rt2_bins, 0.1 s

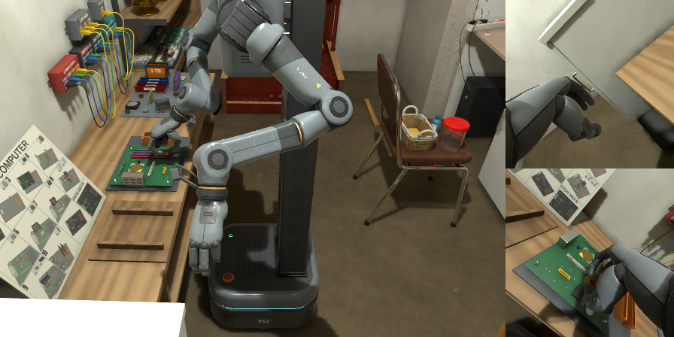R 334 83 68, 0 -1 -100, 100 10 0, 7, tips 17 29 108, 25 61 109, 6 45 63, -14 42 57. L 146 618 156, -1 0 -100, -8 -100 0, 40, tips 16 -18 124, 26 -75 124, 6 -75 124, -13 -40 67. Base. Camera 34 1249 872, 1 -80 -60, -100 0 0

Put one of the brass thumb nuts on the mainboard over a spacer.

0 125 146 128 129 128 134 255 128 128 128 128 128 128 128 128 128 128 128 128 128 128 128 128 128 128 149 128 128 128 128 128 128 128 128 128 128 128 128 128 128 128
